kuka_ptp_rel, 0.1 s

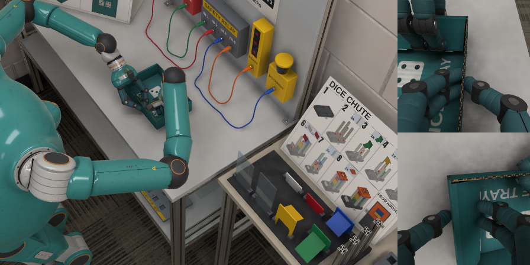R joints 77 36 -49 89 73 -93 -30, 512 -45 28, -1 20 -98, -1 98 20, 30, tips 0 -24 144, 12 23 146, -12 23 146. L joints 70 61 -64 109 96 -41 52, 462 38 29, 8 -72 -69, -100 -5 -7, 0, tips 0 6 145, 12 -6 146, -12 -6 146. Torso joints 442. Base. Camera -88 -1018 1527, 35 46 -81, 82 -58 3

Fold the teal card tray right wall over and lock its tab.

R: PTP_REL {A1 1.39, A2 -1.07, A3 -1.65, A4 -0.83, A5 -1.19, A6 -1.82, A7 0.94}
R: GRIP(26.2)
